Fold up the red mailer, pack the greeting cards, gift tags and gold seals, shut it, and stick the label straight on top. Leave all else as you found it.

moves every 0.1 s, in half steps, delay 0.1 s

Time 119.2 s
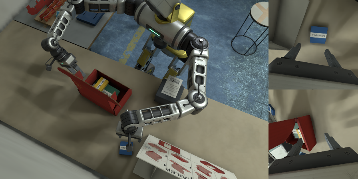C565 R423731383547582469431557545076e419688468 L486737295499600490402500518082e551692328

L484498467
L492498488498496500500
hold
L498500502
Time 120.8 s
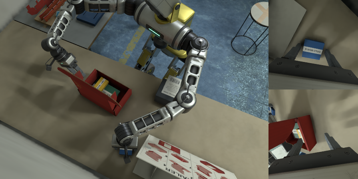C565 R423731383548582469431557545076e419688468 L483747289499599489400500510082e548696329

L500500500500500500460
L500500500500500500460
L500500500500500500490
L500500500500500500490
L500500500500500500490
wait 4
L505468515500508500500
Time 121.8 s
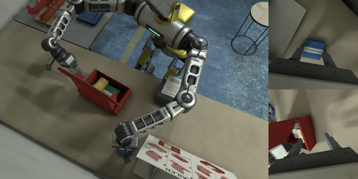C565 R423731383548582469431557545076e419688468 L483747289499599489400500510059e548696329

L512438533500518500500
L529442556500532500500
L545468577502544500500
L562480586502548500500
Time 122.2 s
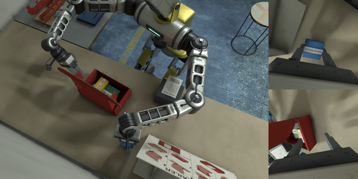C565 R423731383548582469431557545076e419688468 L489736301496599489405499532059e560693326

L572480588502548498500
L561476592500534498500
L539472600502516498500e538482501
L517468607e508480501
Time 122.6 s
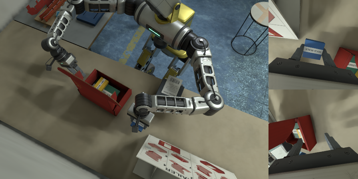C565 R423731383548582469431557545076e419688468 L501731321493599490416500555059e575691325

L503466608e486482501
L481472606e457482502
L459480602e432480506
L434490588
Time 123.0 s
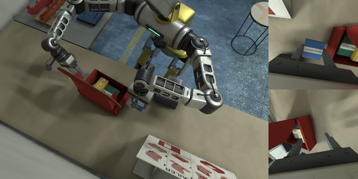C565 R423731383548582469431557545076e419688468 L497725344494599491416500555059e567687325

L414502570
L403510554
L404514546
L418514538
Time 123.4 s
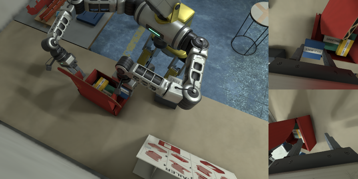C565 R423731383547582469431557545076e419688468 L477726357495600492416500555059e544685331

L434510529
L461504515500500502500
L487502504
hold
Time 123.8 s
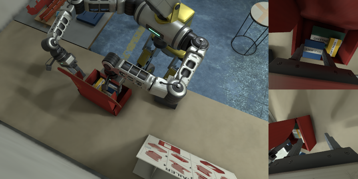C565 R423731383547582469431557545076e419688468 L468728361494599491416500555059e536685335

L500500498
hold
hold
L500522498
L500546498
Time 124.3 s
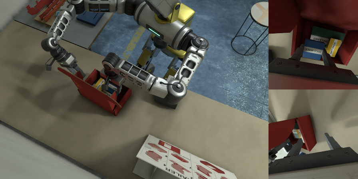C565 R423731383548582469431557545076e419688468 L468728360494599491416500555059e536686335

L498552498
L498546498
L500538498
L500530498
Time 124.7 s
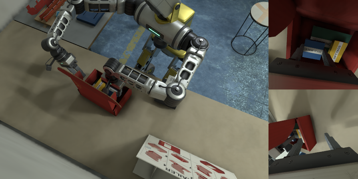C565 R423731383548582469431557545076e419688468 L468739360494599491416500555059e536692334

L500518500
L500510500500500500510
L500504500500500500507
hold
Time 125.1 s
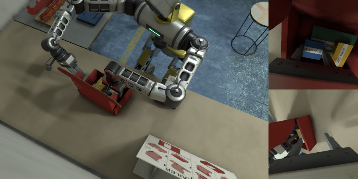C565 R423731383548582469431557545076e419688468 L468742360494599491416500555068e537693334

hold
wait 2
L499462506
L500422510498500500500
L498398510495500503500
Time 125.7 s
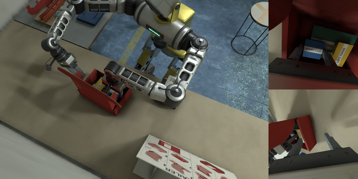C565 R423731383548582469431557545076e419688468 L468740360494599491416500555066e536692334

L495392505491498506503
L489390496486500510500e498420522
L482390487482500511500e503412527
L480390478482500511500e503422531
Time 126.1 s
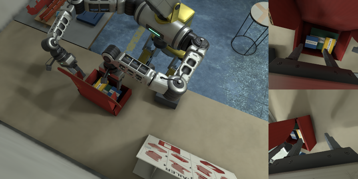C565 R423731383548582469431557545076e419688468 L466713361489598483416500554069e536673339

L478392478482500511503e508422536
L477390480481500513500e505428540
R502500500 L476390477479500515500e501442539
R509508494498500498500 L471396466479500513500
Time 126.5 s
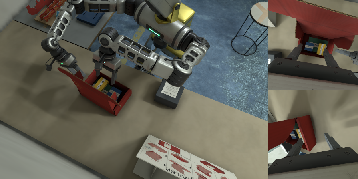C565 R423731383548582469431557545076e419688468 L461689356480593469416500554072e536658348

R517516487 L463406455481500513504
R516520489 L451432434481500513500
R511522494 L443464419484500511500
R505520497 L451506424491500506500
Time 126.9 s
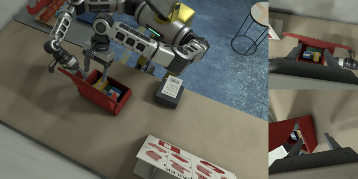C565 R426733381548582468432558545076e419689468 L454672346473587458416500554076e533653354

R500516498 L464540443
R500516500 L481558472
R498518500 L494560497
L501538504
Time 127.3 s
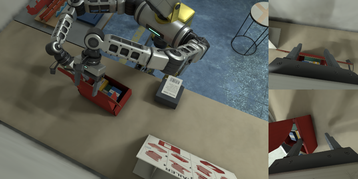C565 R426736380549581467432559544077e418691468 L447679334471584454416500554076e530659351

R498516502 L500514500
hold
hold
L500502500
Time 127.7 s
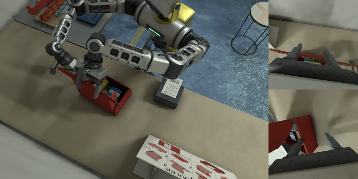C565 R427736380550580467433560543078e418691468 L447682335471584454416500554076e531660350

hold
L505502507
L514500523502500498500
L526504539507500495500
L534510551512500492500
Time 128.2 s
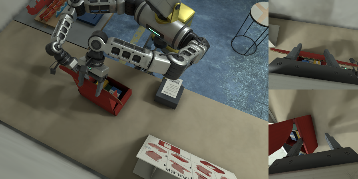C565 R427736380550580467433560543078e418691468 L449682338471585455416500554076e532659350

L538520560516500489500
L541530564519500487500
L541540564521500485500
L538548558523500486500
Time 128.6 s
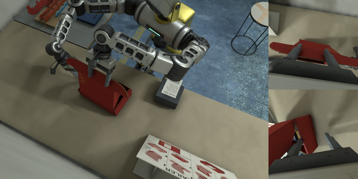C565 R427736380550580467433560543078e418691468 L459689354479592468416500554076e535660347

L532552550523500484500
L527556543521500483500
L524562539521500485500
L523566532523500486500
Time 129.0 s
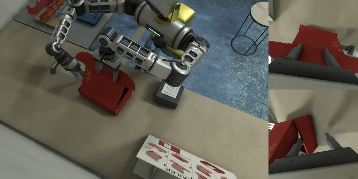C565 R426736380550580467433560543078e418691468 L465701364489598483416500554076e534665344

L518566526523500484500
L513566521523500484500
L508566514516500489500
L505566507507500495500
